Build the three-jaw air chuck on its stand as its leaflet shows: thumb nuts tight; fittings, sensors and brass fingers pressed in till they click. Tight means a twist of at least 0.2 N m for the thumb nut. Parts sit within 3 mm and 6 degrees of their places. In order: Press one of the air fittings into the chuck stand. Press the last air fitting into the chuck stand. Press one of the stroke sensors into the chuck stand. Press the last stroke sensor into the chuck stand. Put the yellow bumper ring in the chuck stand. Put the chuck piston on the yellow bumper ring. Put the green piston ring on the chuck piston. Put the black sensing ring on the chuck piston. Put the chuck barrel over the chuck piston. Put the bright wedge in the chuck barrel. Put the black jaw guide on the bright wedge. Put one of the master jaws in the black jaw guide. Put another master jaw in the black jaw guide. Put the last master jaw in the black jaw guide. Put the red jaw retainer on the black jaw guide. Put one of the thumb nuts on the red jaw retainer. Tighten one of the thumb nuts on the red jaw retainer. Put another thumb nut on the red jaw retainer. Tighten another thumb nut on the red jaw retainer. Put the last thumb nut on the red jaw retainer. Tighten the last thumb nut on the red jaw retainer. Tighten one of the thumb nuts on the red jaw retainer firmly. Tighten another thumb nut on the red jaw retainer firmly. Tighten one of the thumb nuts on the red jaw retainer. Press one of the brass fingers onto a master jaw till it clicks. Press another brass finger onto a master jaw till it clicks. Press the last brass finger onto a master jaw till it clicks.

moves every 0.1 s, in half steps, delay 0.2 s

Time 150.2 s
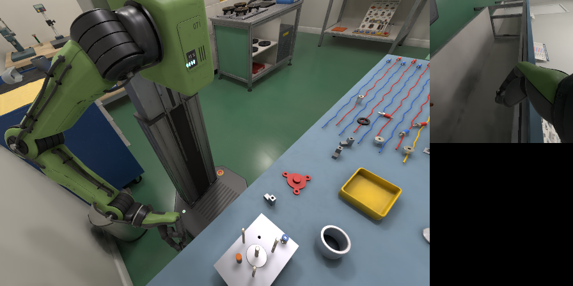C546 R453652289541560431588494547001t515535624i516556626m507545563r490544556e371570335

R497450501e499454497
R497450501e500454500
R497450501e501454498
R498450499e501454498
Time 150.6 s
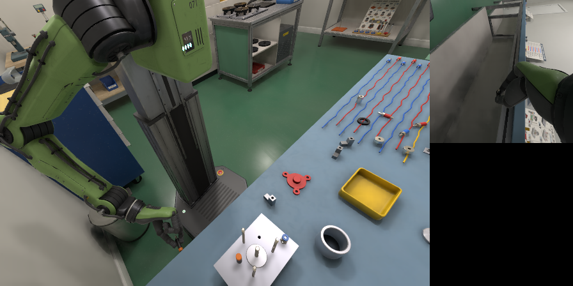C546 R453641289541560431588494547001t515535624i516556626m507545563r490544556e371558335

R498452499e500456500
R498458499e502460505
R498464499e503466510
R500472500e502472505
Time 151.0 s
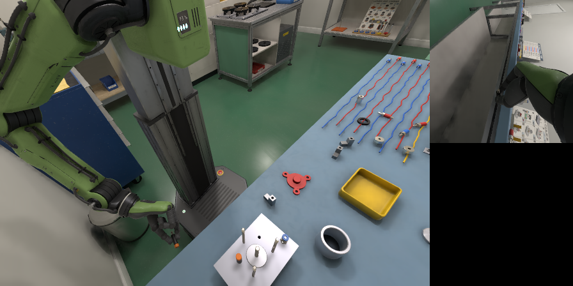C546 R453633289541560431588494547001t515535624i516556626m507545563r490544556e371551335

R502480501e500482500
R502488501e500488500
hold
hold
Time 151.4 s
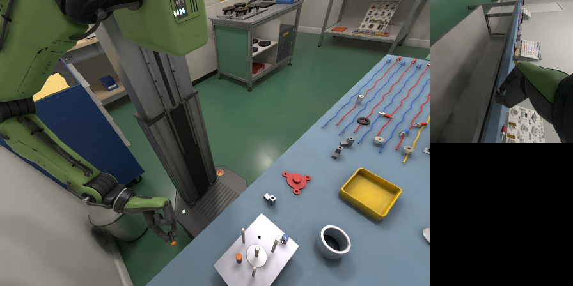C546 R453627289540560430589494546001t515535624i516556626m507545563r490544556e372544336

hold
R502494501
R502482501e500484500
R500466500e500466500
R500452500e498454495
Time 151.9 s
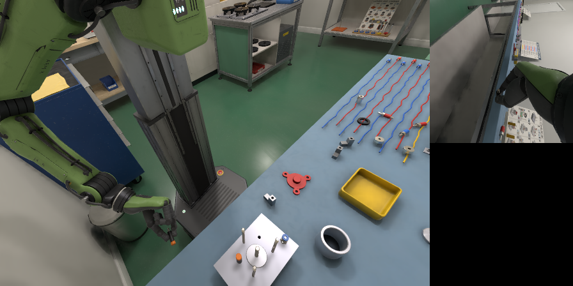C546 R453626289540559430589494546001t515535624i516556626m507545563r490544556e372544336

R500446500e497446490
R500444500e497446490
R497450501e499452497
R497462501e502462507
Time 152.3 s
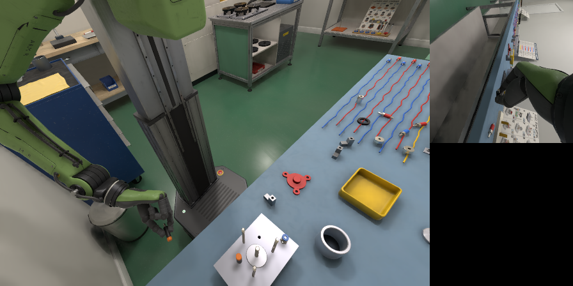C546 R453616289540560431588494547001t515535624i516556626m507545563r490544556e371535335

R497480501e502480507
R500494500t500512496i502487495
hold
hold
